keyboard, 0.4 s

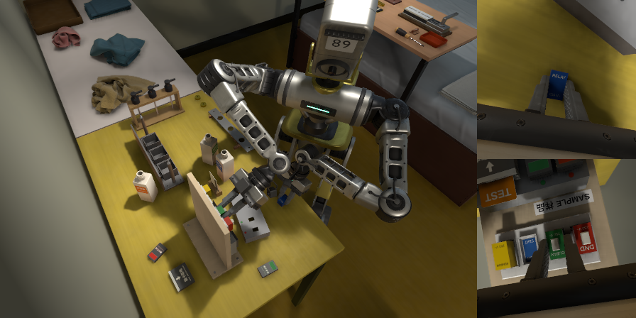R -43 777 419, -74 50 -46, 53 -1 -85, 23. L 166 972 577, -26 94 -22, -65 0 76, 23. Base. Camera 995, 0 79 62, 100 0 0

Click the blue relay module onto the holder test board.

R> a4 s3 z15 L> x23
